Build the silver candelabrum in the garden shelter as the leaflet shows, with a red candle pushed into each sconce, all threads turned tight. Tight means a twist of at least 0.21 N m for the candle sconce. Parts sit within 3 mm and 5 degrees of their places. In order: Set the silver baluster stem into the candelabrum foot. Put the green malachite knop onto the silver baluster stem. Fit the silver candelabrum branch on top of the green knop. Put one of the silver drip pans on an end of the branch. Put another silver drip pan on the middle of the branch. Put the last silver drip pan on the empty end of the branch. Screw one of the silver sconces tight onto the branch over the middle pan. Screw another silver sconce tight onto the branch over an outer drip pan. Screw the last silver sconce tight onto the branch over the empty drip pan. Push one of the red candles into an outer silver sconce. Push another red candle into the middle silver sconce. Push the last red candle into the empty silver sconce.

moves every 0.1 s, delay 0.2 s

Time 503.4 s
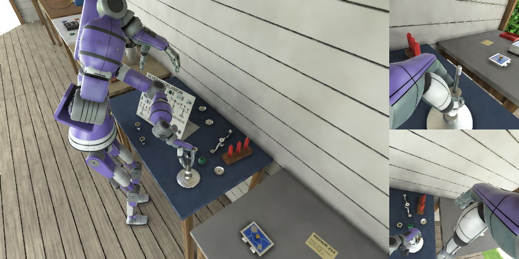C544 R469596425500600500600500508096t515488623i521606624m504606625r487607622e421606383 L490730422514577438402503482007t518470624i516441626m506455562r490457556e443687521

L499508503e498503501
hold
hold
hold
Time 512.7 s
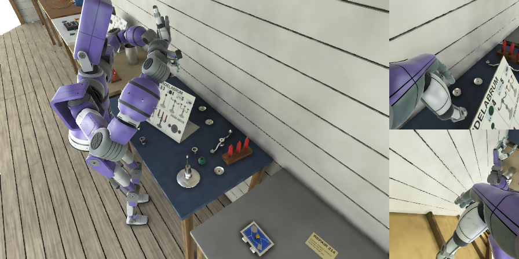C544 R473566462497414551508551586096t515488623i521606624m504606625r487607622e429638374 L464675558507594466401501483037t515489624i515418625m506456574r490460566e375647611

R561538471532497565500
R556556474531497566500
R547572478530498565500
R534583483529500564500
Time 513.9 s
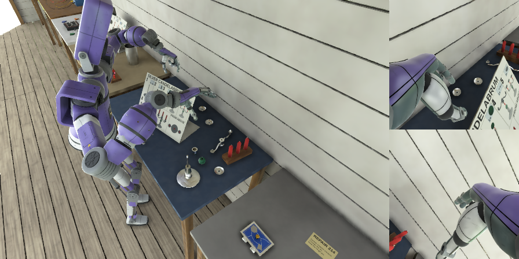C544 R506653438558581505562452563096t515488623i521606624m504606625r487607622e420655368 L464675558507594466401501483037t515489624i515418625m506456574r490460566e375647611

R487521481505523520500e505506504
R488518482504522517500e505507503
R488514483503521514500e506506504
R489511484502520512500e505506503
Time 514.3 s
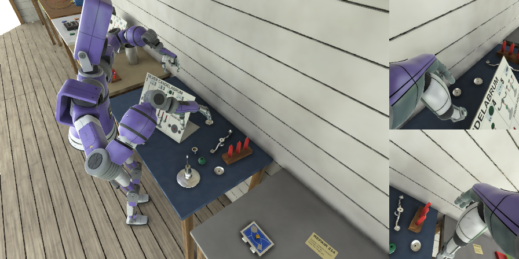C544 R498666430526597500591475534096t515488623i521606624m504606625r487607622e421658369 L464675558507594466401501483037t515489624i515418625m506456574r490460566e375647611

R489508485502519510500e504504503
R490508487502517508500e503505503
R491506489501515507500e503504503
R492504490501513506500e503503502
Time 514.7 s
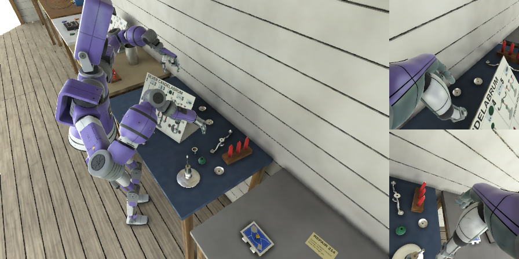C544 R492671424509600500600491504096t515488623i521606624m504606625r487607622e423660370 L464675558507594466401501483037t515489624i515418625m506456574r490460566e375647611

R494504492500510504500e502503502
R495504494500507503500e502503502
R497500496500505502500
hold
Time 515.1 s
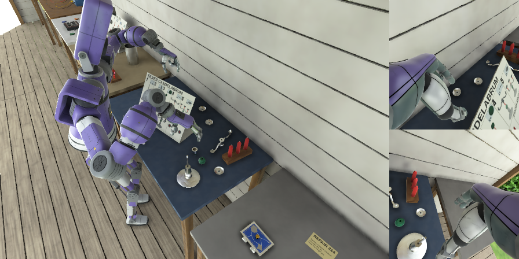C544 R489673420501600500599499487096t515488623i521606624m504606625r487607622e423662371 L464675558507594466401501483037t515489624i515418625m506456574r490460566e375647611

R500500500
hold
hold
hold
Rm500499500
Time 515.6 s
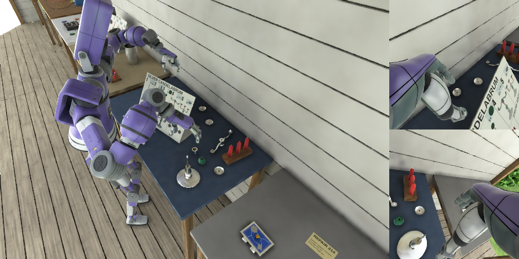C544 R488673419500600500599500483096t515488623i521606624m504606625r487607622e424662371 L464675558507594466401501483037t515489624i515418625m506456574r490460566e375647611

Ri498500500m500485500r500492501
Ri496500500m500453485r500462496
Ri495500500m501446465r502438471
Rm502460454r502448450
Ri498500500m502484466r503475455
Rr501496475
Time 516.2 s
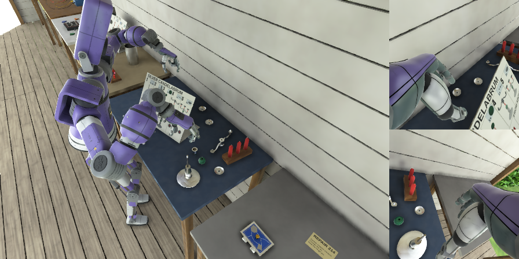C544 R488673419500600500599500484080t515488623i517606624m504560609r487564615e424662371 L464675558507594466401501483037t515489624i515418625m506456574r490460566e375647611

Rm501499495
Rr500501496
R503502504501501500500t500505501i500495501r500500498
R508505512502502500500t500511502i500489502
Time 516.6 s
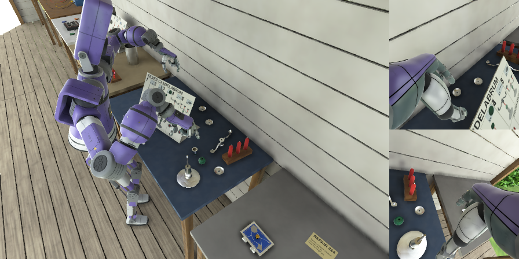C544 R488673419500600500599500484072t515488623i515605624m506544575r490540568e424662371 L464675558507594466401501483037t515489624i515418625m506456574r490460566e375647611

R512514518503504499500t500512501i500489501
R514528522506507498500t500512500i500487500
R514539524508508498500t500510500i500489500
R513542522509509497500t500503500i500496500 L500500500
